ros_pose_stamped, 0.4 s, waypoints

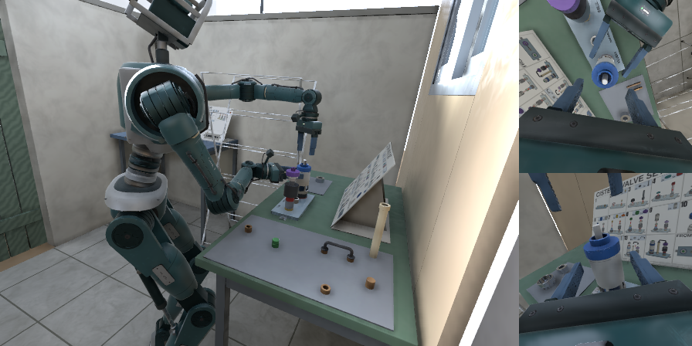R 540 69 118, 100 -8 -4, -8 -100 0, 80. L 566 70 216, 0 -2 -100, -22 98 -2, 72. Base. Camera 101 -912 458, 26 91 -31, 97 -25 7
right_pose: {position: {x: 0.5398, y: 0.0688, z: 0.1182}, orientation: {x: 0.721, y: -0.028, z: 0.691, w: 0.028}}
right_gripper: {position: 0.0796}
left_pose: {position: {x: 0.5660, y: 0.0695, z: 0.2165}, orientation: {x: 0.109, y: -0.994, z: 0.009, w: 0.002}}
left_gripper: {position: 0.0722}
base: {forward: 0.0000, left: 0.0000, turn_left: 0.000}

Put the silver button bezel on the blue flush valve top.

right_pose: {position: {x: 0.5196, y: 0.0498, z: 0.1756}, orientation: {x: 0.721, y: -0.027, z: 0.692, w: 0.030}}
left_pose: {position: {x: 0.5662, y: 0.0696, z: 0.2169}, orientation: {x: 0.110, y: -0.994, z: 0.011, w: 0.002}}
base: {forward: 0.0000, left: 0.0000, turn_left: -0.001}
